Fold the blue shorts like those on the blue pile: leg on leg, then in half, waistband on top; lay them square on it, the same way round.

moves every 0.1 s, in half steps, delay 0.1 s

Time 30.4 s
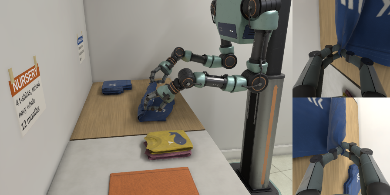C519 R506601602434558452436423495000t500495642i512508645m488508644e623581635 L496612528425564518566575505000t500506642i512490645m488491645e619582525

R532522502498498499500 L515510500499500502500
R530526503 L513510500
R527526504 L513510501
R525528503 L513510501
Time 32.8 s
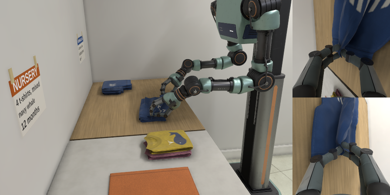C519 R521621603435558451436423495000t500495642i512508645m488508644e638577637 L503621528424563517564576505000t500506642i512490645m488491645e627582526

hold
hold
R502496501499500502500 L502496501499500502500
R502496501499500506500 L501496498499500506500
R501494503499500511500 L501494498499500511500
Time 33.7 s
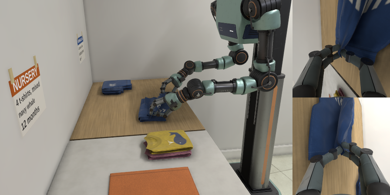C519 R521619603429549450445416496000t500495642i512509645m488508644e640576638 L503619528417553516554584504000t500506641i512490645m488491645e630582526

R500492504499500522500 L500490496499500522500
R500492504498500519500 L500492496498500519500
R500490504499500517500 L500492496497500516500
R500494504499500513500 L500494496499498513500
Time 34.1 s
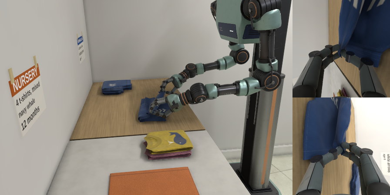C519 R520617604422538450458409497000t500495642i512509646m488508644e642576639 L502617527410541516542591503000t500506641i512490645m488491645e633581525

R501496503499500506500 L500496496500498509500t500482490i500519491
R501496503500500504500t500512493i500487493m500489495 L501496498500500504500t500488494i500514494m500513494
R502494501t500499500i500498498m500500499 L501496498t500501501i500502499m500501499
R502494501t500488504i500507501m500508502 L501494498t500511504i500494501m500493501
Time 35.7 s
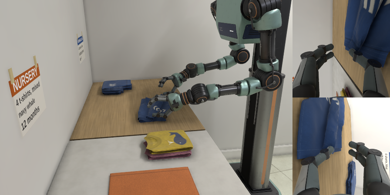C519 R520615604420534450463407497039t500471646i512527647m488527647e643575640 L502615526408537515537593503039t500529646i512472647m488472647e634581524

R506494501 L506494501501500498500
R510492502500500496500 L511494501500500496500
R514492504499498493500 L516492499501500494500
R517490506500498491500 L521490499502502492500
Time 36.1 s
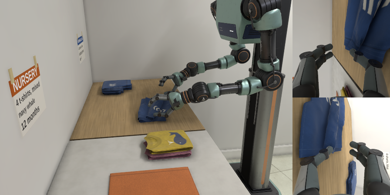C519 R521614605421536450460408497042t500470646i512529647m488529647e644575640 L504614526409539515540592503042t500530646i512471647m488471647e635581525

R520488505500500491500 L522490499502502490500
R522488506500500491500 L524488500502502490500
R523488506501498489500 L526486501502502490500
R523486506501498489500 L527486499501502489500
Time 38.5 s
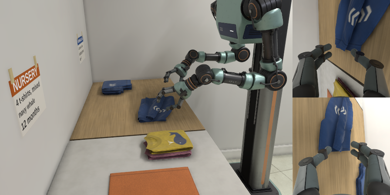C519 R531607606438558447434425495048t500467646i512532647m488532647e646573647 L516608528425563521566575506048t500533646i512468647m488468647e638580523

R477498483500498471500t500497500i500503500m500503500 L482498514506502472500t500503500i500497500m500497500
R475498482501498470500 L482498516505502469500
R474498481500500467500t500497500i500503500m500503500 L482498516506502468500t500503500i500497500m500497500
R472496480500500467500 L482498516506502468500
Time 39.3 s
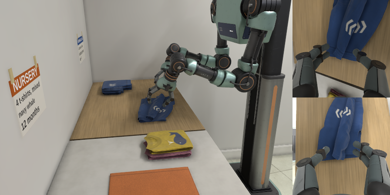C519 R520608598473580446407465494060t500461646i512538647m488538647e614582635 L508608535464589529593535508060t500539646i512462646m488462647e606581526

R475500482501498470500t500497500i500503500m500503500 L482500516505502469500t500503500i500497500m500497500
R479502484500498471500t500498500 L484502515506502474500
R483506485498498475500t500497500i500503500m500503500 L488508512505502476500t500503500i500497500m500497500
R484512488499500479500t500498500 L489512510504502478500
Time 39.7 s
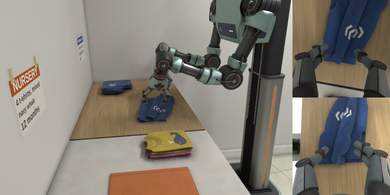C519 R514608594493584446401487492065t500458646i512540647m488540647e597581632 L504609538484593533599514509065t500542646i512460646m488460647e591577525

R487516490501500483500t500497500i500503500m500503500 L489514508504500482500t500503500i500497500m500497500
R491518491501500487500t500498500 L492516507503500488500t500502500
R494518495500500491500 L497518505502500492500
R498520499500500496500 L501518503500500496500
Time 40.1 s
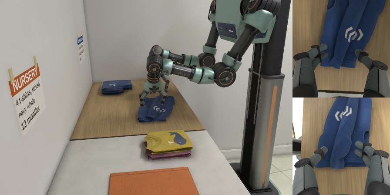C519 R512612592502584446400498492070t500456646i512543647m488543647e588579630 L502612540495593536600502508070t500544646i512457646m488457647e583574524

R502522501 L502520501
R503522499 L502522501
R503520499500500500500 L503520499
R502518501 L501518498
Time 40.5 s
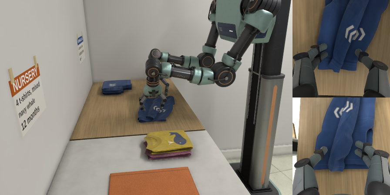C519 R512617592504584446400500492071t500455646i512543647m488543647e588579630 L502618541497593536600500508071t500545646i512457646m488457647e583574524

R502518501 L500516500
R502516501 L502514501
R502512501 L502512501
R502508501 L503508499
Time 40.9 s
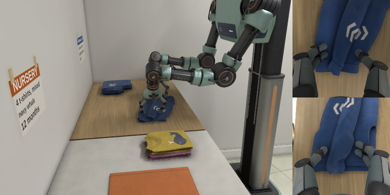C519 R512621592505584446400500492071t500455646i512543647m488543647e588579631 L502621540497593536600500508071t500545646i512457646m488457647e583574524

L502504501
R501500498 L502500501
hold
hold
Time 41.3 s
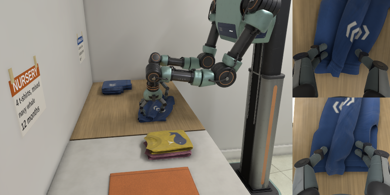C519 R512622592504584446400500492071t500455646i512543647m488543647e588580631 L502622540497593536600500508071t500545646i512457646m488457647e583574524

R502498501
hold
R505498503 L504498500
R508498502 L507498499
R515498500 L513498501
R520498500 L517498501
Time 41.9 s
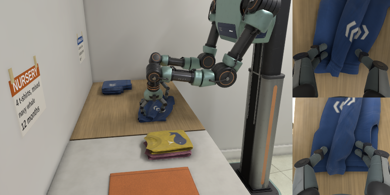C519 R512622592504584446400500492071t500455646i512543647m488543647e589580631 L503622540497593535600500508071t500545646i512457646m488457647e584574524

R523498502 L523498502
R528496502 L525498503
R530498501 L527498504
R531498504 L528498502
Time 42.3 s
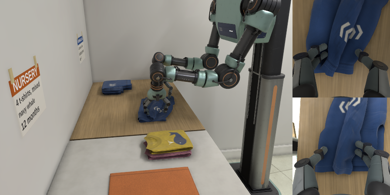C519 R518622592504584446400500492071t500455646i512543647m488543647e593581631 L507622541497593536600500508071t500545646i512457646m488457647e588576525

R531498504 L528498502
R531498504 L528498502
R532498502 L528498502
R530498501 L525498503
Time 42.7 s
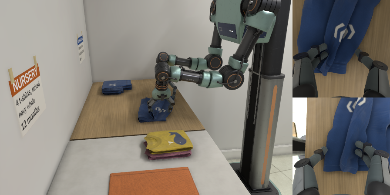C519 R524622593504584446400500492071t500455646i512543647m488544647e599582631 L513622541497593535600500508071t500545646i512457646m488457647e593578526

R524498500 L522498501
R519498502 L517498501
R514498502 L513498501
R511500501 L508498502
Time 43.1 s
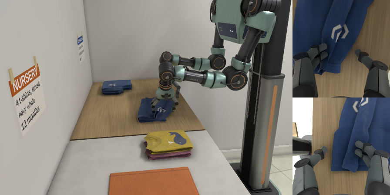C519 R528622593504584446400500492071t500455646i512543647m488544647e604582631 L517622542497593536600500508071t500545646i512457646m488456647e597579527

R506500501 L504498500
hold
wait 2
R504498500 L504500502
R506500501 L506500501
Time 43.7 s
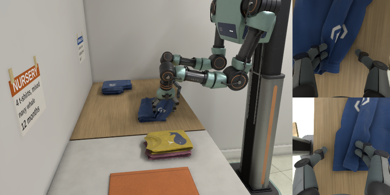C519 R529622593504584446400500492071t500455646i512543647m488544647e606582631 L517622542497593536600500508071t500545646i512457646m488456647e598579527

R511500501 L511500501
R515502500 L515500500
R520502500 L519500502
R523500502 L521498503
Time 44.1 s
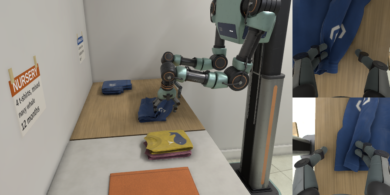C519 R531622593504584446400500492071t500455646i512543647m488544647e608582631 L519623542497593536600500508071t500545646i512457646m488456647e600580527

R525498503 L523498502
R528498502 L525500503
R528498502 L523500502
R530500503 L525498503
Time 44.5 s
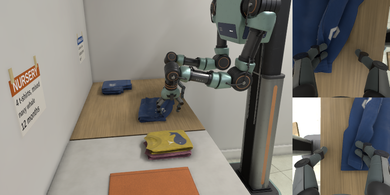C519 R536622594504584446400500492071t500455646i512543647m488544647e613582630 L524623542497593536600500508071t500545646i512457646m488456647e604581529

R528498502 L525498503
R528498502 L525498503
R525498503 L523500502
R523500502 L522500501
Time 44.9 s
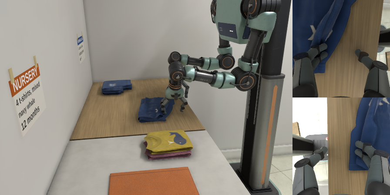C519 R542623594504584446400500492071t500455646i512543647m488544647e618582630 L529623543497593536600500508071t500545646i512457646m488456647e609581530

R522500501 L517498501
R517500501 L515498500
R513498501 L511498501
R509498500 L508498502
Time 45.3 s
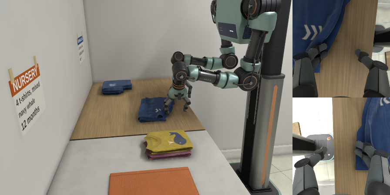C519 R546623595504584446400500492071t500455646i512543647m488544647e623581630 L532623543497593536600500508071t500545646i512457646m488456647e612582531

hold
hold
hold
R502496501t500502500i500498500m500498500 L501498498
R499494502t500508500i500494500m500494500 L502498496
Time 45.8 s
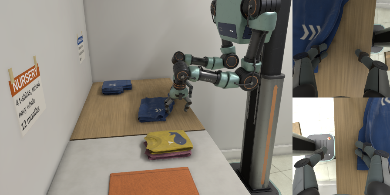C519 R547623595504584446400500492071t500455646i512543647m488544647e624581630 L533623543497593536600500508071t500545646i512457646m488456647e613582531

R497490501t500503500i500498500m500498500 L503496493499500502500
R496484500t500511498i500491499m500491499 L504494491496500503500
R495480502t500501500i500498500m500498500 L505492489496500503500
R495478502t500506500i500495500m500495500 L506490487496500505500
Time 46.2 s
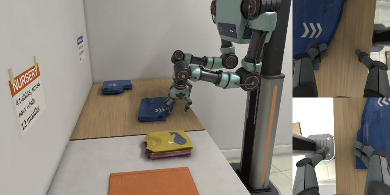C519 R546620595504584446400500492057t500463645i512537646m488538646e623581630 L533622541496594534600501508071t500545646i512457646m488456647e613582530

R492474503t500498501i500500501m500500501 L506488483496500505500
R490472502t500501500i500498500m500498500 L504488482495500506500
R484480501i500499500 L505488480495500506500
R477486502t500502500i500497500m500497500 L507488479493498506500
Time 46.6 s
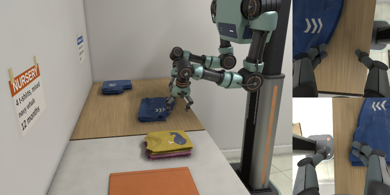C519 R544615595504584446400500492055t500464645i512536647m488536647e620582630 L534620538492595531600506508071t500545646i512457646m488456647e615582529

R472492503t500505500i500496500m500496500 L506486478493498506500
R468498503t500501500i500498500m500498500 L506484478493500506500
R466498502t500505499i500496499m500496499 L506484477495500506500
R466500502t500499500i500501500m500499500 L507486475494500508500
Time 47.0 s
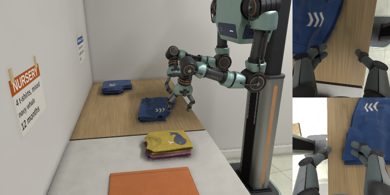C519 R537614596505584446400500492049t500467645i512533647m488533647e613582632 L535617533488596526599510509071t500545646i512457646m488456647e618582527

R471504502i500501500m500500501 L507486475492500507500
R475510502m500501501 L506484477492498507500
R478514501m500501500 L506484477492498507500
R482518501 L506486477493500506500
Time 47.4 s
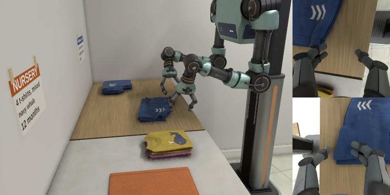C519 R531616596505584446400500492049t500466645i512533646m488533647e606582633 L536614527482596521598516509071t500545646i512457646m488456647e621583523

R488520501 L506486477493500506500
R497520501 L507488479495500506500
R502518501 L507488481495498506500
R505516503 L507488481495498506500
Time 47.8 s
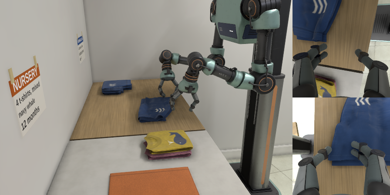C519 R528620596505584446400500492049t500466645i512533646m488533647e604582634 L537612522478596517597521508071t500545646i512457646m488456647e624583518

R504510502 L506488483496500505500
R503506499 L504490486496500503500
R503502499 L503492488496500503500
R506500501 L502494490496500503500
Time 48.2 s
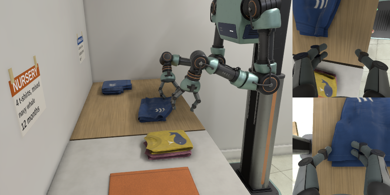C519 R529623596504584446400500492049t500466645i512533646m488533647e605582634 L538610519475596514597524508071t500545646i512457646m488456647e626582514

R510498502 L503494493496500503500
R513498501
R515498500 L503498499
R519498502
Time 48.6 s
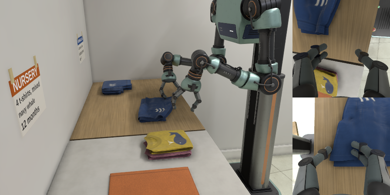C519 R530623596504584446400500492049t500466645i512533646m488533647e606583634 L538609517474596512596526507071t500545646i512457646m488456647e627582513

R522498501
R523498502
R525498503
R527498504
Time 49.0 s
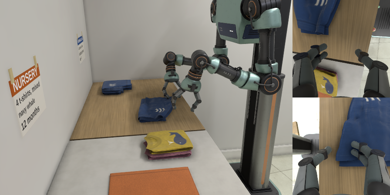C519 R535623597504584446400500492049t500466645i512533646m488533647e611583634 L538609517474596512596526507071t500545646i512457646m488456647e627582513

R528500502
R528500502
R528500502
R528498502
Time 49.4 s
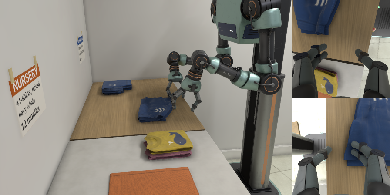C519 R541623597504584446400500492049t500466645i512533646m488533647e616582634 L538609517474596512596526507071t500545646i512457646m488456647e627582513

R528500502
R525500503
R525500503
R525500503
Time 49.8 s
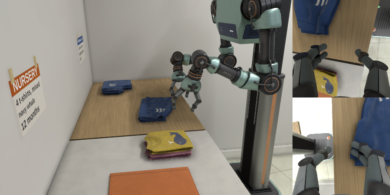C519 R546623597504584446400500492049t500466645i512533646m488533647e622582634 L538609517474596512596526507071t500545646i512457646m488456647e627582513

R522500501
R519500502
R517498501
R513498501
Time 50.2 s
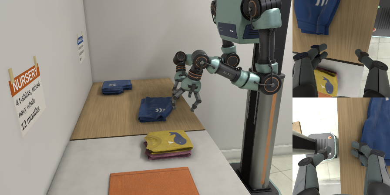C519 R550623598504584446400500492049t500466645i512533646m488533647e626581635 L538609517474596512596526508071t500545646i512457646m488456647e627582513

R511500501
hold
R504498502
R502498501
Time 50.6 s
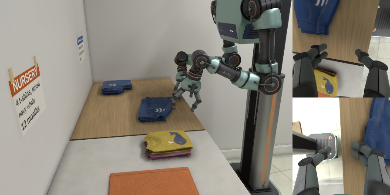C519 R552623598504584446400500492049t500466645i512533646m488533647e628580634 L538609517474596512596526508071t500545646i512457646m488456647e627582513

hold
hold
R502494501 L502494501
R502484501e500486500 L502484501e500486500
R502470501e500468500 L502470501e503468499
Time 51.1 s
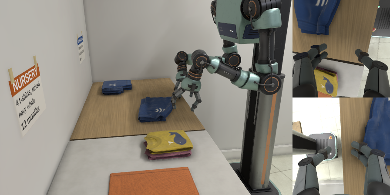C519 R552623598504584446400500492049t500466645i512533646m488533647e628580635 L538609517474596512596526507071t500545646i512457646m488456647e627582513

R502456501e500458500 L502456501e501458498
R502446501e498458499 L503446499e496458498
R502448501e498458499 L503446499e496458498
R503456499e500458500 L502454501e500458500
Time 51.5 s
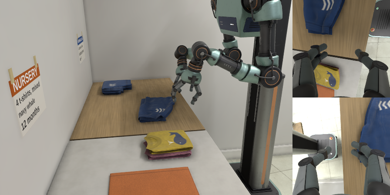C519 R552613598504584446400500492049t500466645i512533646m488533647e628573635 L538599517474596512596526507071t500545646i512457646m488456647e627574512

R503458499e500458500 L502458501e500458500
R502454501e500458500 L502456501e500458500
R502456501e499460502 L502456501e500458500
R502458501e499458502 L502458501e500458500
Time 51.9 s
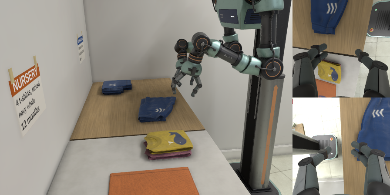C519 R552604598504584446400500492049t500466645i512533646m488533647e628564634 L538590517474596512596526507071t500545646i512457646m488456647e627565512

R502460501e500458500 L502458501e502458501
R502468501e501458503 L502466501e504458502
R502480501e501468503 L502478501e505468503
hold
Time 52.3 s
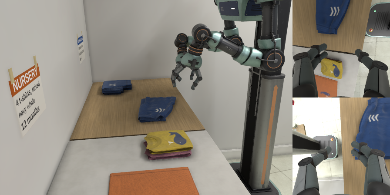C519 R552596598505584446400500492049t500466645i512533646m488533647e628555635 L538582517474596512596526508071t500545646i512457646m488456647e627556512

hold
hold
hold
hold
R499498502500498500500
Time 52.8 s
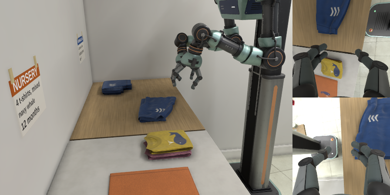C519 R552596598505584446400500492049t500466645i512533646m488533647e628553635 L538582517474596512596526508071t500545646i512457646m488456647e627555513

R495500502502496501500
R487502505504492502500
R481502509505490503500
R474504512507486503500
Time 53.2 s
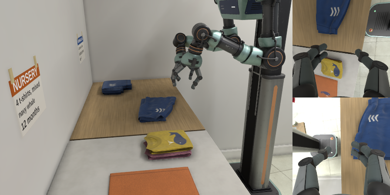C519 R550596598506585447401500489049t500466645i512533646m488533647e626553635 L538582517474596512596526507071t500545646i512457646m488456647e627555513

R472506513509484504500
R466506515511480505500
R462506515513478506500
R457508517515476507500
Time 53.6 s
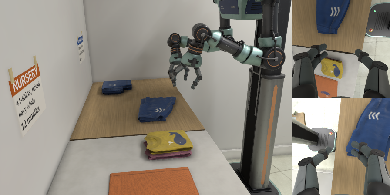C519 R543598602510589455403498475049t500466645i512533646m488533647e617555634 L538582517474596512596526507071t500545646i512457646m488456647e627555513

R454510518515474507500
R450510521515472507500
R448510522515472507500
R448510522516472508500
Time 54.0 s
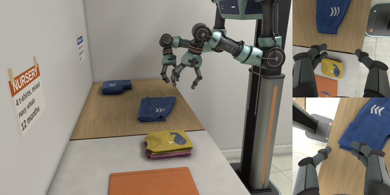C519 R532601606513593467410497456049t500466645i512533646m488533647e605555632 L538582517474596512596526508071t500545646i512457646m488456647e627555513

R448510522516470508500
R448510522516470508500
R448512522516470508500t500501500i500499500m500499500
R448512522516470508500t500501500
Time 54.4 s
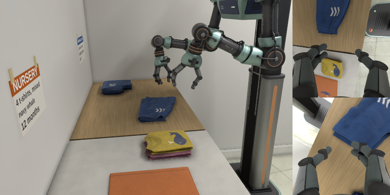C519 R520604611515597481422499437049t500466645i512533646m488533647e592553630 L538582517474596512596526508071t500545646i512457646m488456647e627555513

R449510520516472508500t500501500
R451510519515474509500t500499500
R453510520514474509500
R458508518513476506500
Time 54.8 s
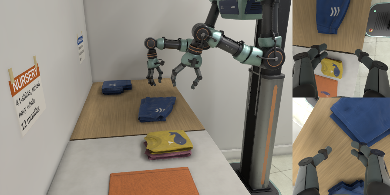C519 R509607616512599495437504422048t500467645i512532646m488533647e582550628 L538582517474596512596526508071t500545646i512457646m488456647e627554513

R461506517513478506500
R465508514513478506500
R470506512511482505500
R475504511506486505500
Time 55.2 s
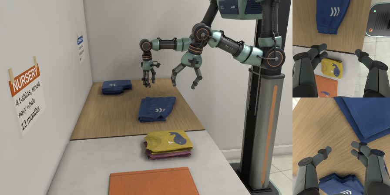C519 R500609620509599506451509413049t500466645i512532646m488533647e575547627 L538582517474596512596526507071t500545646i512457646m488456647e628554513

R480502510505488504500t500501500m500499500
R487502509505492503500
R491500505504496502500
hold
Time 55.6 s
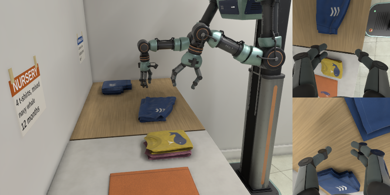C519 R496610622506599511457512410048t500467645i512532646m488532647e572545626 L538582517474596512596526507071t500545646i512457646m488456647e628554513

hold
hold
B500501503
B500504514
B499508528
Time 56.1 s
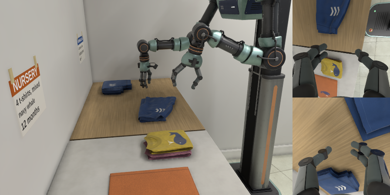C519 R495610621505599511458512410048t500467645i512532646m488532647e571545626 L538581517474596512596526508071t500545646i512457646m488456647e628554512

L502500496 B499512543
R503496495502498501500 B499515554
B498518565
R504498498 B497519570
